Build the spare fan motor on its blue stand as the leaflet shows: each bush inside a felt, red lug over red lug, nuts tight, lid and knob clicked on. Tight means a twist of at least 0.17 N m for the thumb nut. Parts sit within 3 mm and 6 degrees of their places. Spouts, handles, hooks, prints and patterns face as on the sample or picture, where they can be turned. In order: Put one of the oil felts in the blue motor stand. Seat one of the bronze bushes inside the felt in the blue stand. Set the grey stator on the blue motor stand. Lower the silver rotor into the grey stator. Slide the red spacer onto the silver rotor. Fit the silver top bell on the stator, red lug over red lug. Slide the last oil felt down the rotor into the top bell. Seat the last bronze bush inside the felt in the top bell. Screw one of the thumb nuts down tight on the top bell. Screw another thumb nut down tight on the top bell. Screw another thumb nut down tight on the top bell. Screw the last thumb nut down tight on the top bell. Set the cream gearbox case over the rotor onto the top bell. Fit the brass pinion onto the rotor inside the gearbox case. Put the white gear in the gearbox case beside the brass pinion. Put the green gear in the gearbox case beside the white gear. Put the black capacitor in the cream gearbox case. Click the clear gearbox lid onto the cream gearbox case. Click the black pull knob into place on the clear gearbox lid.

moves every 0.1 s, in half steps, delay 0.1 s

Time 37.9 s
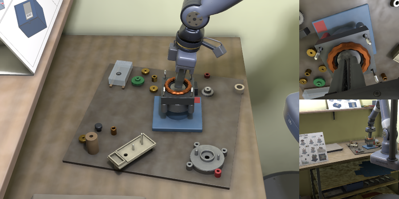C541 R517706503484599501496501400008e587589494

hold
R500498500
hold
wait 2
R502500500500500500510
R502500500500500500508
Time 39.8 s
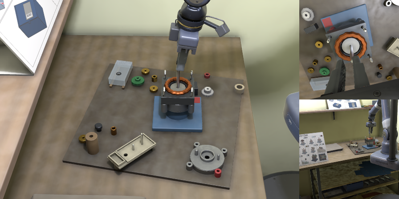C541 R519691505485599501496501400016e597586493

R552526590499502490500
R556540598499502490500
R559548602499502490500
R559548602501502490500
R554544592501502490500
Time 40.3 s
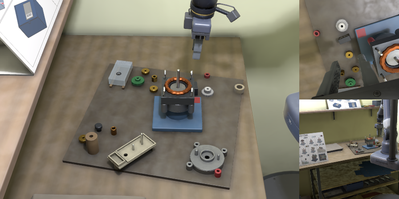C541 R532698529494600500494499400034e596587501

R547548582501502490500
R531562556502502494500
R517576531502500496500
R505582510502500498500
R502580502
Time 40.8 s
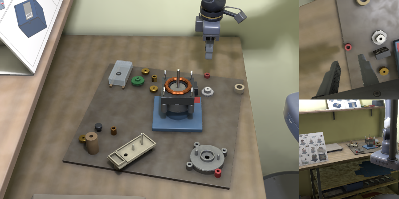C541 R543714547500600500493500400034e588592514

R500560500
R500538500
R500516500
hold
hold
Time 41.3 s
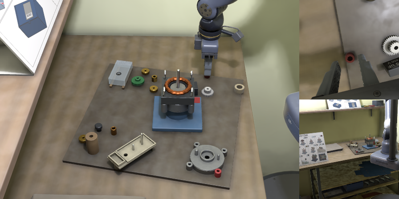C541 R543728547501600500493500400034e580599520

R500510498
R502522496
R502524496
R502520498
R500512500
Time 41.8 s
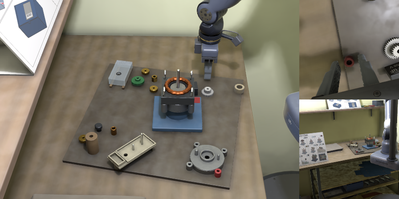C541 R543732547501600500493500400034e578601521

R500504500
hold
R502498500500500500466
hold
hold
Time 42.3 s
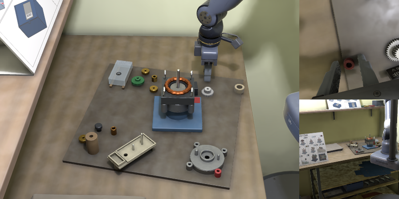C541 R543734547501600500493500400029e577602522

R500500498
hold
hold
hold
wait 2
R500486498
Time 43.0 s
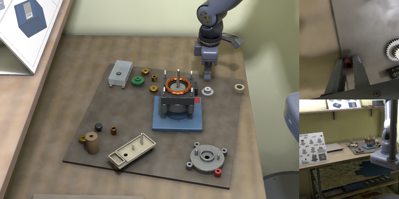C541 R543734547501600500493500400016e577601522

R498468494
R488448481
R479434464
R467424444
R460420433500498500500
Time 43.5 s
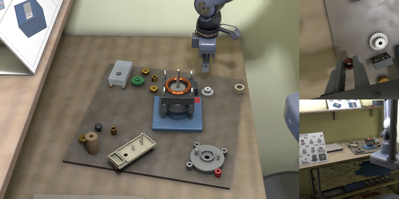C541 R538719540501600501493501400016e584594512

R456420427
R456420427498498500500
R456420427
R456424429
R458432431
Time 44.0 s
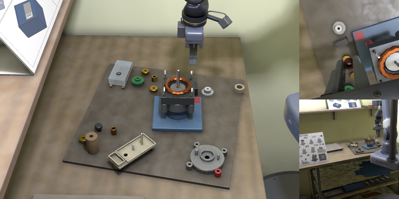C541 R527700522501600501494501400016e590589501

R461444435498498500500
R463464441
R468484446
R475498460
R484502473
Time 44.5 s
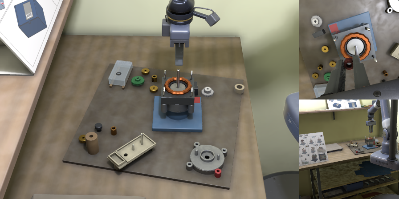C541 R517689506501600501495501400016e590588494

R493500487
hold
hold
R500500502
hold
R506500500
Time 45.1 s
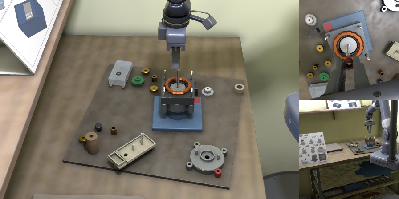C541 R515690503501600500495500400016e588589493

R512502499500498500500
R512502499
R506502502
R502504502
R502508500
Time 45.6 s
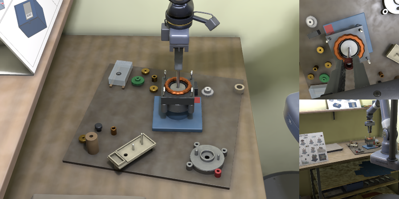C541 R517690503501600500496500400016e589588493

R502510500
R502510500
R502512500
R500512500
R500510502
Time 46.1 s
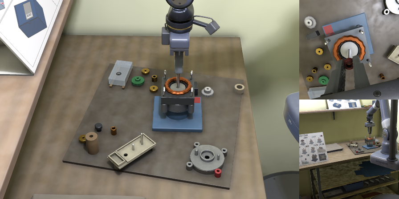C541 R517693503501600500496500400016e588589493

R500510502
R502510500
R502510500
R500510500
R500510500
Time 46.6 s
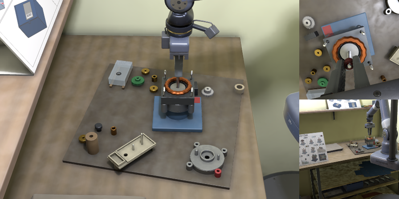C541 R517696503501600500496500400016e587589493

R502510500
R502510500
R500510500
R500510500
R502510500
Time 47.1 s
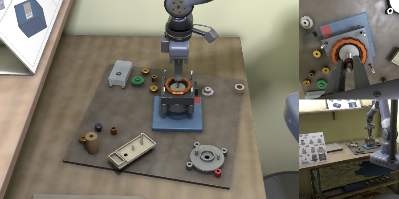C541 R517699503501600500496500400016e585590494

R502510500
R500510500
R500510502
R500510502
R502510500
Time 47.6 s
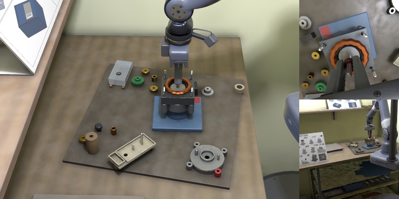C541 R517702503501600500496500400016e583591494

R502512500
R502512500
R500510500
R500510500
R502510500
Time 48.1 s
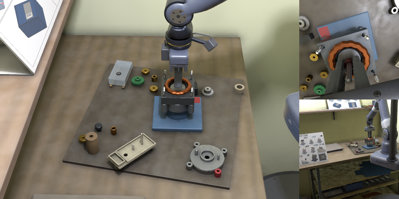C541 R517705503501600500496500400016e582592494

R502510500
R500510500
hold
hold
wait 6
R502500500500500500510
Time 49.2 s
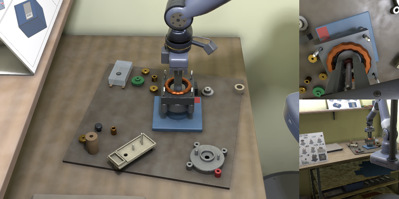C541 R517708503501600500496500400016e580593494

hold
hold
R500498502
R500488502
R502472500
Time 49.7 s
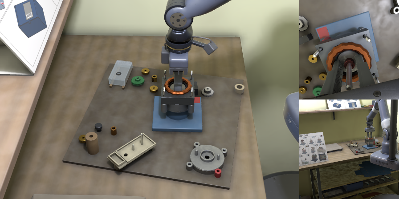C541 R517707503501600500496500400026e580593494

R502452500
R502430500
R503430494500502500540
R507448483500504500540
R515474461500506500540
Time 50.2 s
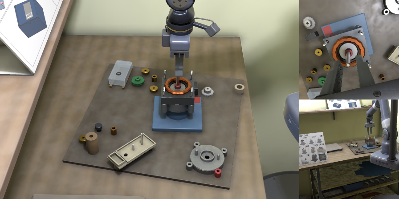C541 R518693502500600500495500400030e588589493

R527494434500512500540
R537514411500516500540
R540534400500518500540
R543548394500518498540
R543554394498518500535
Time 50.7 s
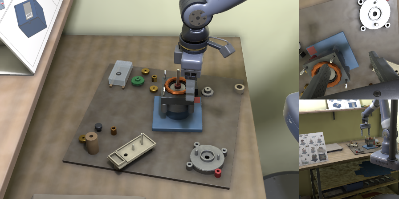C541 R526696481501600501482501402075e594586487

R540556402498518500500
R535558413498516500500
R525564438498510500500
R513574469
R503568492500502500500
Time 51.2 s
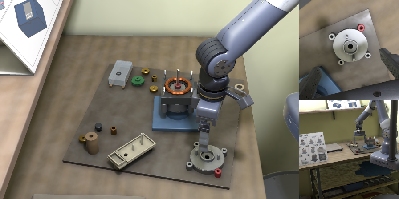C541 R535712458500600501469501405105e589589477

R500552498
R500530500
R500510502498500500500
hold
hold
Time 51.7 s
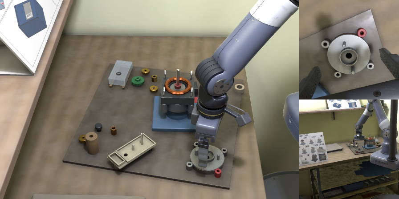C541 R535722458501600501469501405105e581594474

hold
R500510502
R500524502
R500538502
R500546502
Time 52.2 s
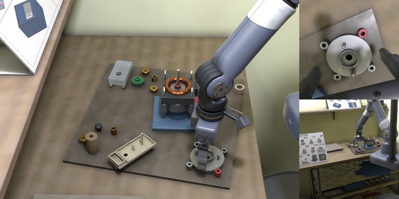C541 R535726458501600501469501405105e579595473

R500540502
R502526502
R502512502
hold
hold
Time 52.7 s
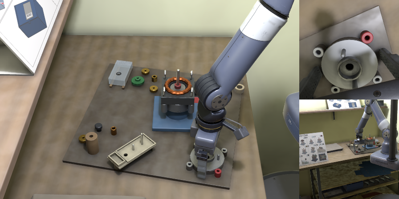C541 R535733458501600500469501405105e572599471

R500498500500500500460
R500498500500500500460
R500498500500500500460
R500500502500500500460
R500500502500500500490
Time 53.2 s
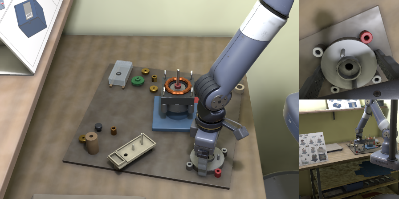C541 R535733458501600501469501405089e572599471

R502500502500500500490
R502500502500500500490
hold
hold
R500500500
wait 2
R500484502500498500500
R498464504500494500500
R495442516500482500500
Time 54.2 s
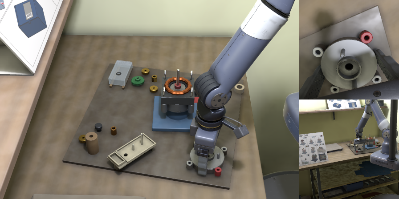C541 R535731458501600501470501405089e573599471

R490424531500466500500
R485416543500454500500
R484416549500446500500
R482416554500442500500
R482418554500440500500
